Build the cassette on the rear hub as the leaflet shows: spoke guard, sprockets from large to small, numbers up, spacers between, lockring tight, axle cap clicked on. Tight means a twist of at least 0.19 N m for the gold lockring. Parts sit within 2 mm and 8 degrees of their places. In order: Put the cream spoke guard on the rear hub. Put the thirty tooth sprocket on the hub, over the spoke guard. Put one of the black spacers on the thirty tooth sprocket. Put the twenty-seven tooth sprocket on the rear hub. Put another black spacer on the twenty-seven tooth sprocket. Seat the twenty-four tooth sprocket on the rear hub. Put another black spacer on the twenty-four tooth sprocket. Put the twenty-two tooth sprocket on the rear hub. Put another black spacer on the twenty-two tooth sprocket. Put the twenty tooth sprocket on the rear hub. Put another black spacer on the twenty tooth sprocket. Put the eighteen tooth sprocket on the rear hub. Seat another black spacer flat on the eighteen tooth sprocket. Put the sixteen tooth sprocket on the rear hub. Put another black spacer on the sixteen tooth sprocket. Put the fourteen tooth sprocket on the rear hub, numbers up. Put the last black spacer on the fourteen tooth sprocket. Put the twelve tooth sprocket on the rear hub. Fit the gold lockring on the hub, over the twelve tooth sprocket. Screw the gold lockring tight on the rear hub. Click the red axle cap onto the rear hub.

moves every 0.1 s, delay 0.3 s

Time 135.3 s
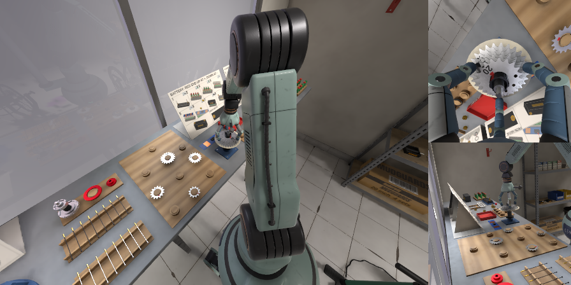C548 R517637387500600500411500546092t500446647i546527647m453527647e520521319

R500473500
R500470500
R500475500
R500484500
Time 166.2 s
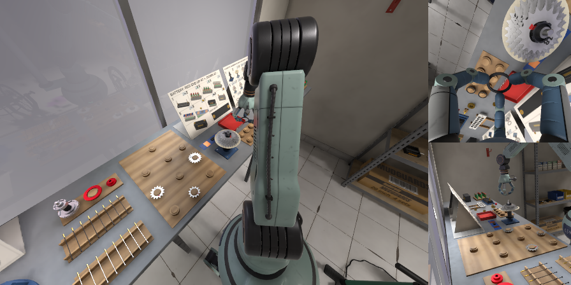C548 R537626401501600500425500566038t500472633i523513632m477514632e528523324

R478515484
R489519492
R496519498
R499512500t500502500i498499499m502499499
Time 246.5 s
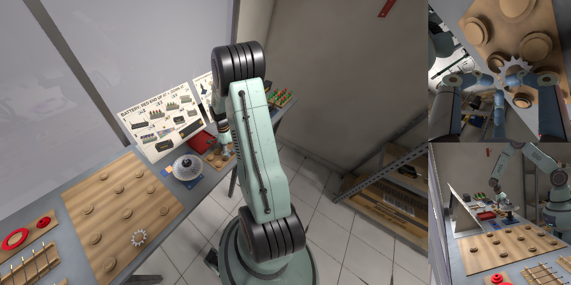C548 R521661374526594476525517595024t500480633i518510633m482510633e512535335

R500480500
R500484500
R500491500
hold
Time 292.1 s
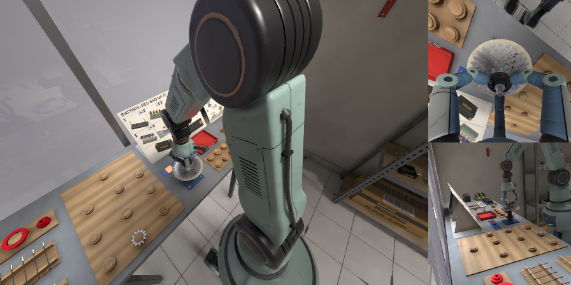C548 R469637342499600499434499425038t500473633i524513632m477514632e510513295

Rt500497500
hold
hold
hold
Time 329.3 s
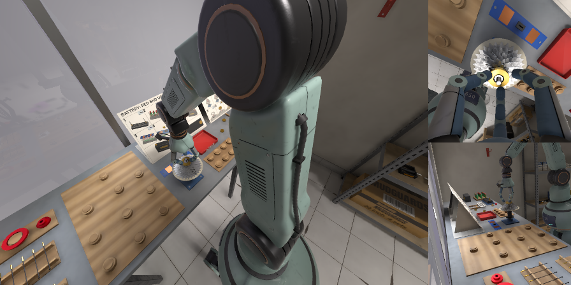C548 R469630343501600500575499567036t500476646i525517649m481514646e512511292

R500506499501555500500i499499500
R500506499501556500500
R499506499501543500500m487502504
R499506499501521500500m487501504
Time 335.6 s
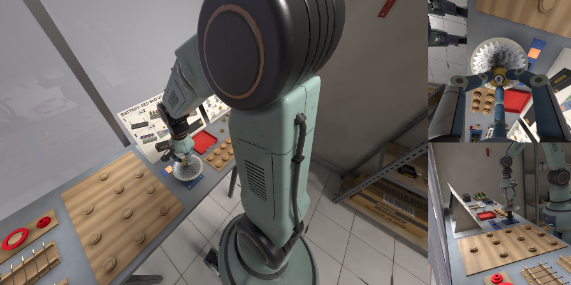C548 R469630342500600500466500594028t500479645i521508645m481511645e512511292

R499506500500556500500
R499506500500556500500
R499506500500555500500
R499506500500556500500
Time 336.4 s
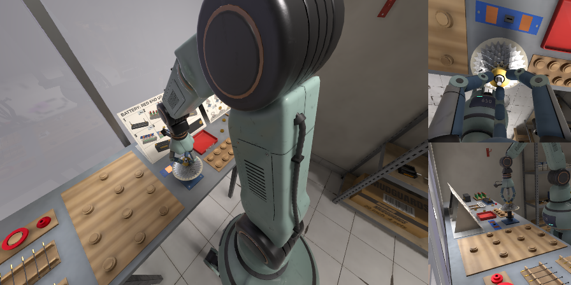C548 R469631342501600500593500537028t500480645i521509645m481512646e512511292

R499506501500539500500
R499506501500517500500
Rm503496499
Rm503496499
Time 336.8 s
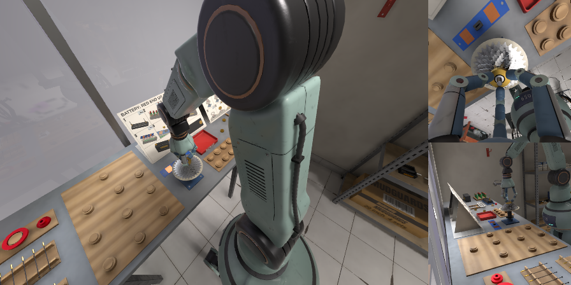C548 R469631342500600500590500457028t500480645i521509645m481512645e512511292

Ri496501499
R500503500
R500499500
R500498500500485500500
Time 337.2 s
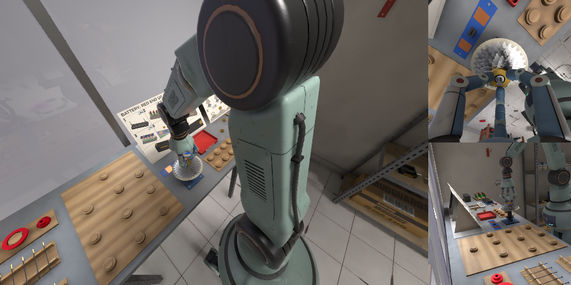C548 R469631342500600500583500445028t500480645i521509645m481513645e512511292

R499499501500462500500t500499500i497500500m502498499
R499499501500449500500i498499500
R500500500500446500500i499498500m503500499
R500500500500445500500t500497501i502499501m500501500
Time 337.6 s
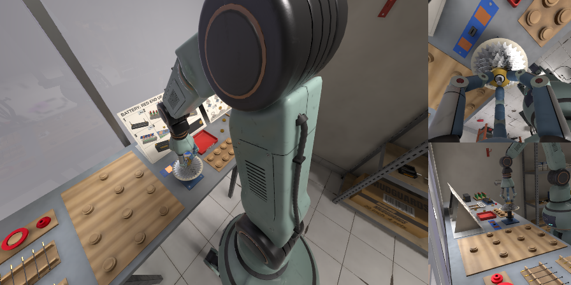C548 R469630342500600500588500453028t500480645i520512645m480511646e512511291

R500500500500445500500m499502501
R500500500500518500500i502501501m499502501
Rt500499501
hold
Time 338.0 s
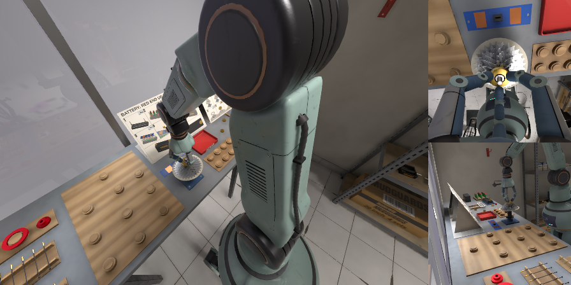C548 R469630342501600500596499529028t500479645i519511645m480511646e512511291

R500500500500503500500
hold
hold
hold
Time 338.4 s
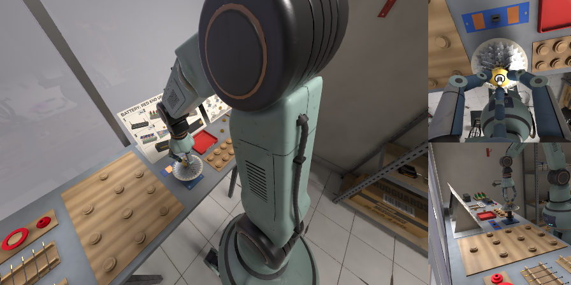C548 R469630342501600500599499513032t500476647i520512646m479512647e512511291

R500501500500489500500
R500501500500466500500
R500500500500449500500
R500500500499443500500
R500500500499442500500
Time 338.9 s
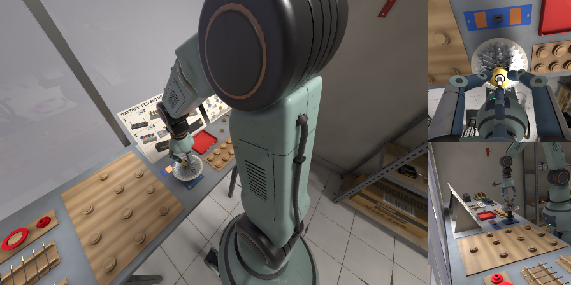C548 R469630342501600500597499526032t500476647i520512646m479512647e512511291

R500500500500442500500
R500500500500443500500m500499500
R500500500499443500500
R500500500499442500500
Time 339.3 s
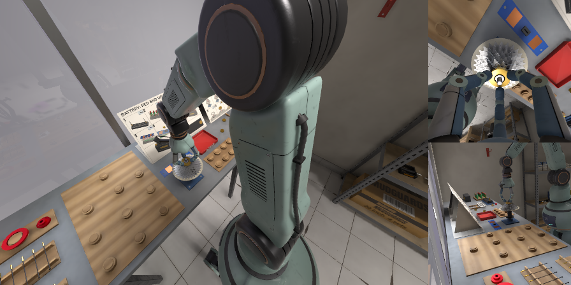C548 R469630342500600500544500590032t500476647i520512646m479512647e512511291

R500500500500442500500
R500500500500442500500
R500500500500443499500
R500502500500454499500
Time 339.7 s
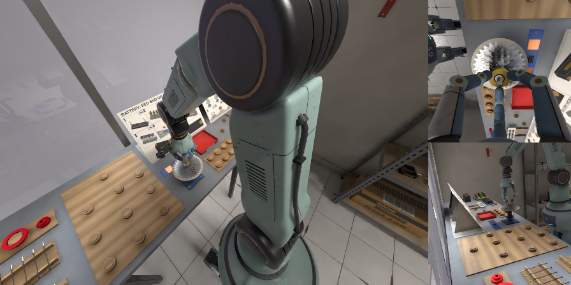C548 R469630342500600500460500592031t500476647i520512646m479512647e512511291

R500505500499476500500
R500505500
R500504500500500500500m500501500
hold
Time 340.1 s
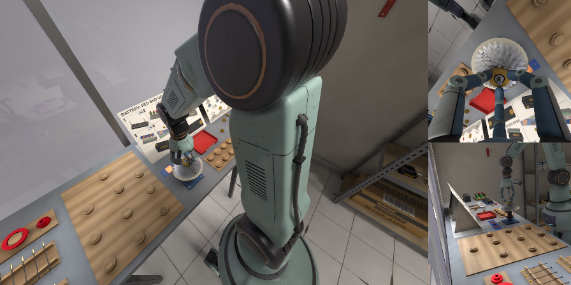C548 R469630342501600500409500541031t500476647i520512646m479511647e512511291

Ri501500501m500502500
Rt500499500
R500504500500509500500m501502501
R500504500500528500500
R500504500500543500500i501501501
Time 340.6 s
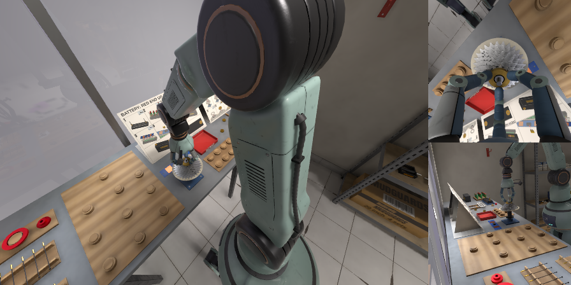C548 R469631342500600500408500539032t500476647i520512646m479511646e512511292

R500504500500547500500
R500504500500548500500
R500504500500548500500
R500504500500549500500i500502501
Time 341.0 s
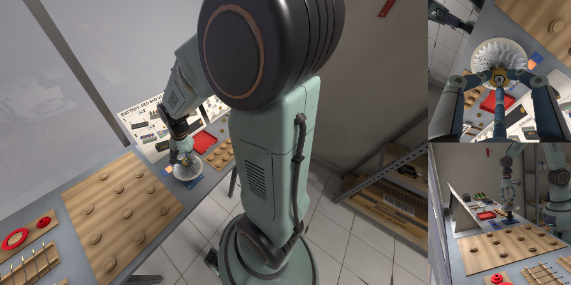C548 R469631342500600500427500569032t500476646i521511646m480513646e512511292

R500504500500548500500m499500501
R500504500500549500500i500503501
R500504500500549500500
R500504500500548500500t500500501
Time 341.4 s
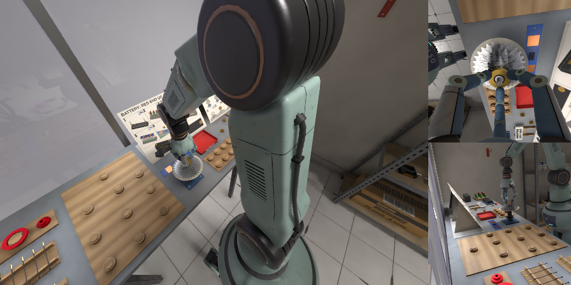C548 R469631342500600500489500599032t500476646i521511646m480513646e512511292

R500504500500548500500m499499501
R500504500500540500500
R500504500500521500500
hold
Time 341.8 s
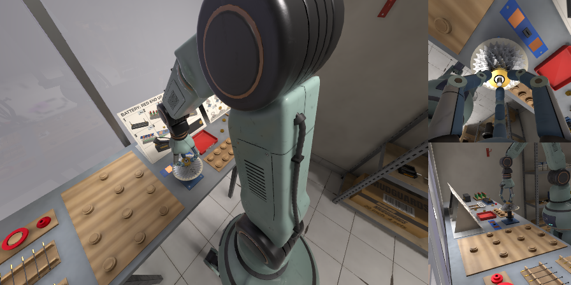C548 R469631342500600500556500583033t500476646i521512647m480513647e512511292

Rm499499500
Ri499500500
R500505500500503500500t500507498i491495497m507494497
R500507500500508500500
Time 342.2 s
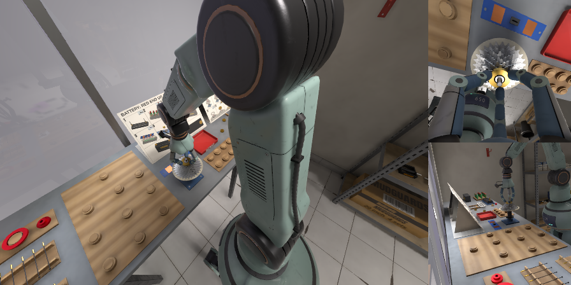C548 R469631342500600500581500558033t500476647i521513647m480513647e512511292

R500508500500512500500
R500509500500513500500t500505498i493495497
R500508500500513499500
R500508500500514499500
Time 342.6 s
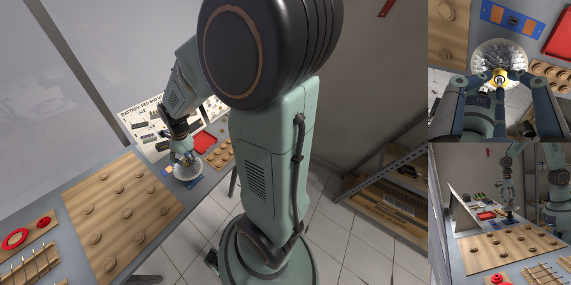C548 R469631342500600500584500554031t500478646i520512647m480513646e512511292

R500508500500514500500
R500508500500513500500
R500508500500513500500
R500508500500513500500
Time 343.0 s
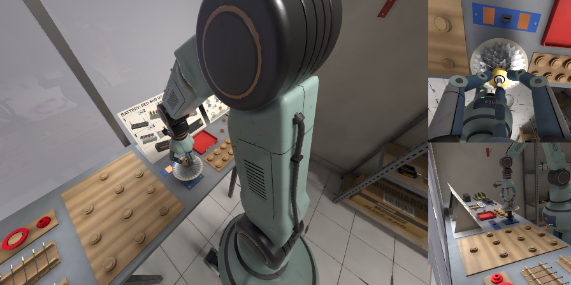C548 R469631342501600500593499538030t500478646i520512647m480513646e511511292

R500508500500514499500
R499508500500514499500
R499508500500513500500
R500508500500513500500
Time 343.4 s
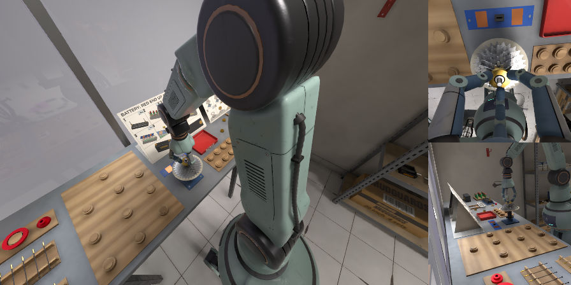C548 R469631342500600500598500521030t500478646i521511646m481513646e512511292

R500508500500514499500
R500508500499514499500
R500508501499512500500
R500508501500509500500
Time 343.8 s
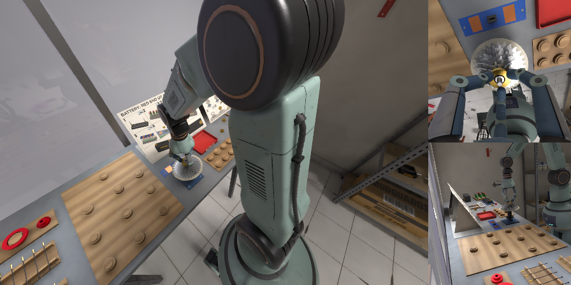C548 R469631342500600501600500502029t500480645i522510646m482515646e512511292

R499508501500507499500
R499508501500506499500
R500508501500506500500t500504499i489498496m505492497
R500508501500506500500t500505499i488497496m506491497
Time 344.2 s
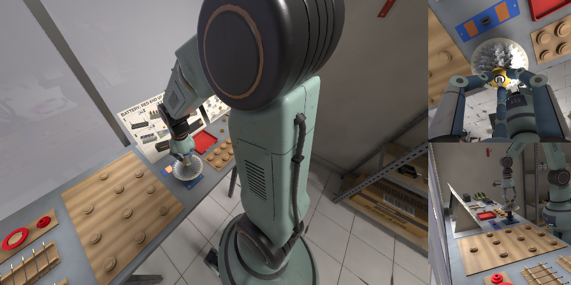C548 R469631342500600500599500487029t500480645i523509646m483515645e512511292

R500508501499506499500i486497495m507490496
R500508501499506499500t500506498i486497495m508489496
R500508501500506499500t500507497i484496494m509488495
R500508501500506500500t500508497i483495494m510488495
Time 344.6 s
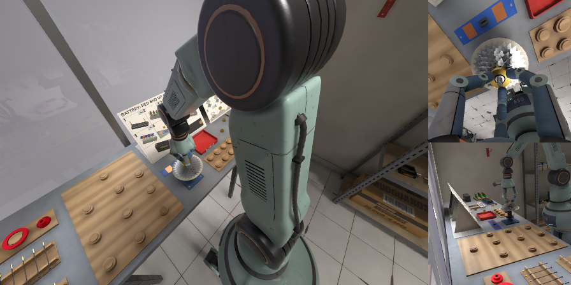C548 R469631342500600501598500481029t500480645i523508646m484516645e512511292

R500508501499506500500t500509497i482495493m511487494
R500508501499506499500t500510496i481494492m512486493
R500508501499506499500
R499500501500499500500t500511496i479494491m514485492
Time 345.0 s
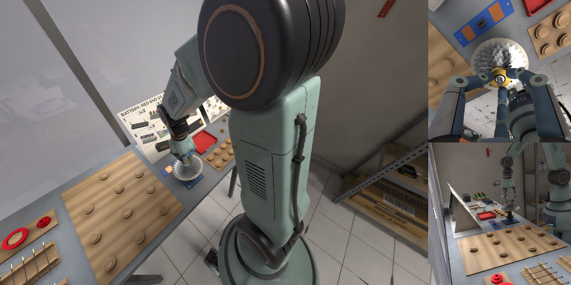C548 R469631342500600501597500475029t500480645i523508646m484516645e512511292

Rt500512495i478493490m515484491
Rt500513495i477492490m516484490
R499501501500502500500t500514494i477491489m518483489
Rt500515493i476491488m519483488
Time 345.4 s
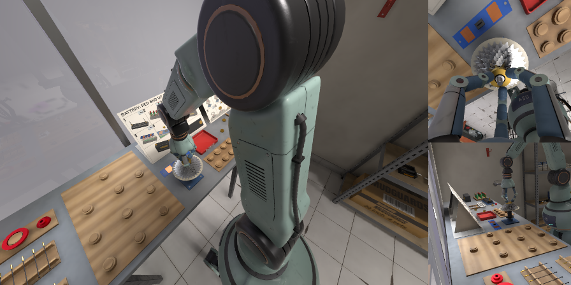C548 R469631342500600501597500474028t500480645i522508646m484516646e512511291

Ri475490486m520482487
R499503500t500516492i474489486m521482486
R499505500t500517491i473489485m522481485
R499506501500504500500
R499507501500507500500
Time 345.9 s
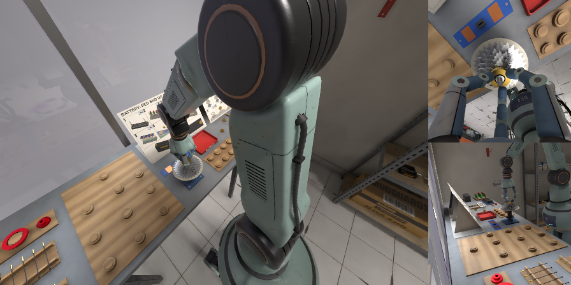C548 R469631342500600501596500474028t500481645i522508646m484516646e512511292

R500508501500508500500
R500508501499508500500
R500507501499508500500
R500507501499508500500
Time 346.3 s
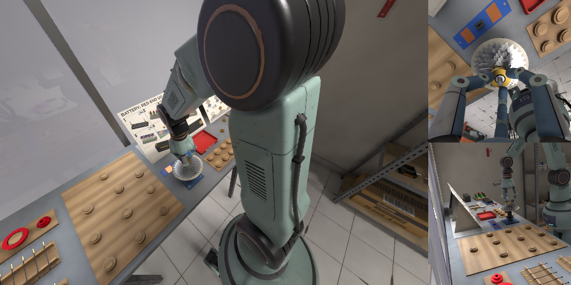C548 R469631342500600501595500469028t500481645i523507646m485517646e512511292

hold
hold
hold
hold
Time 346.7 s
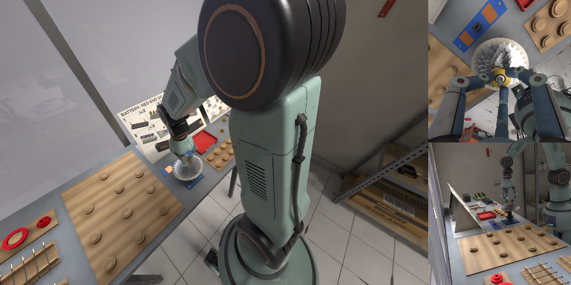C548 R469631342500600501592500460028t500481645i524506646m486518646e512511292

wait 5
R500503501t500515493i474490487m519484487
R500498501t500506497i484495493m510490494
R500491501t500497501i496502499m498497500
R500484501500502500500t500493502i501504500m494500501
R500481500i501508501m491496501
R500485500i503506501
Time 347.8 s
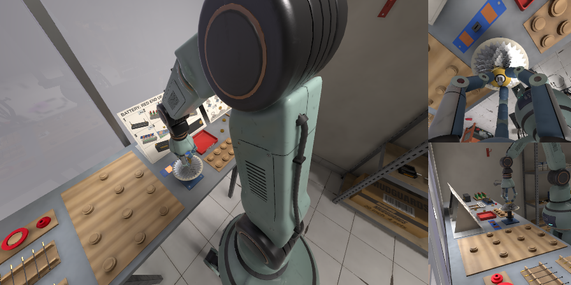C548 R469630342500600500592500460028t500481645i523506646m486518646e512511291

R500491500i500504501m496497501
hold
R500500500
hold
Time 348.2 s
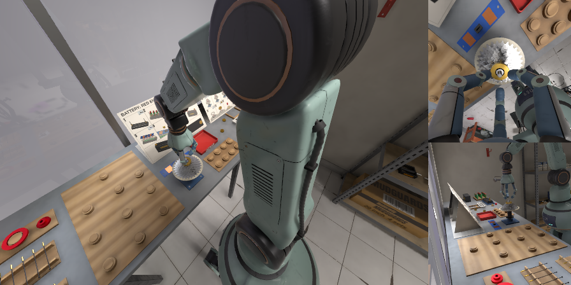C548 R469623342500600501591500459035t500474647i522512646m478513646e515510288

R501500501i501500500m500501500
R508500507500499500500
R517500514500498500500
R528501523500495500500
R537501530500492500500
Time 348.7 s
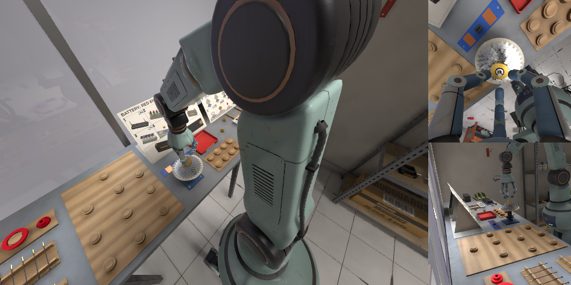C548 R470623343500600500591500459036t500474647i523513647m478513647e515510288

R540500533500490500500
R540500534500489500500
R541500534500488499500
R541500534501488499500
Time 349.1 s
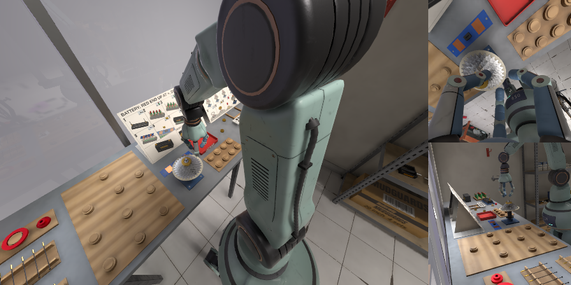C548 R483623353500600500594500467037t500474647i523513647m478513647e516510290

R541500534501487500500
R541501534501487499500
R541501534500487499500
R541500535500486499500
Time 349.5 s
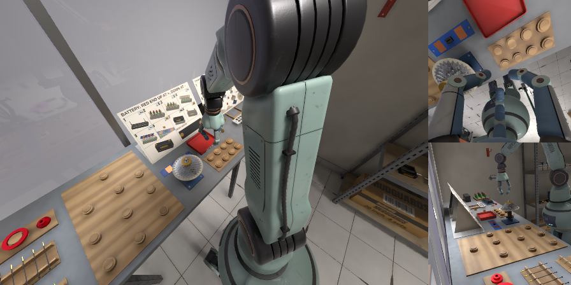C548 R503623370499600500599501487037t500474647i523513647m478514647e518512299

R541500535501486499500
R541500535501486499500
R540501533500486500500
R540501534501486500500
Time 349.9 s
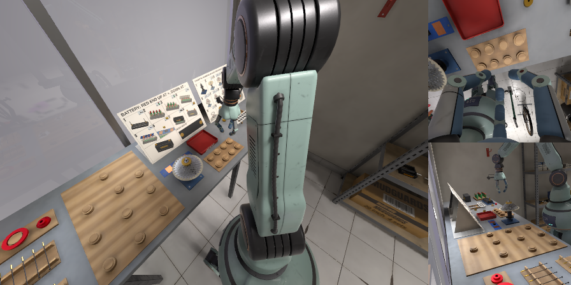C548 R518623383499600499600501505037t500474647i523513647m478514647e521515307

R541500534501486499500
R542500534501486499500
R541501534500487499500
R540502534500487499500
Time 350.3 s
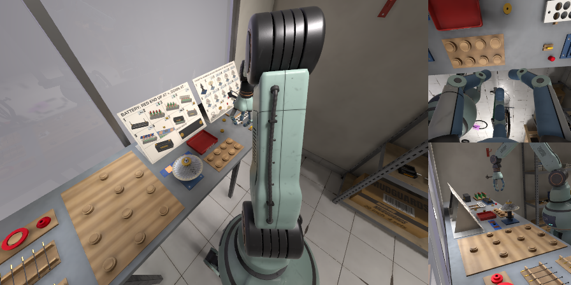C548 R536623398499600500597501526037t500474647i523513647m478514647e526520319

R540505534501487500500
R539510532501488500500
R536518530501489499500
R533526527501489499500
